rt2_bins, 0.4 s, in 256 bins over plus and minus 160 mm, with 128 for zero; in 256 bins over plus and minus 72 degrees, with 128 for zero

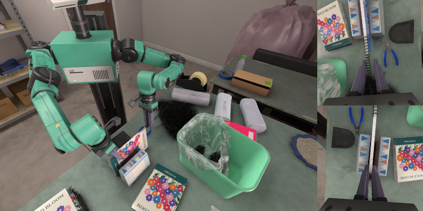R 491 135 125, -13 21 -97, 73 68 5, 6. L 359 271 134, 24 0 -97, -72 -67 -17, 18. Camera 832 251 708, -73 10 -68, 12 99 1

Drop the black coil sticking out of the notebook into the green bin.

0 128 128 128 128 128 128 243 129 137 94 128 128 128 198
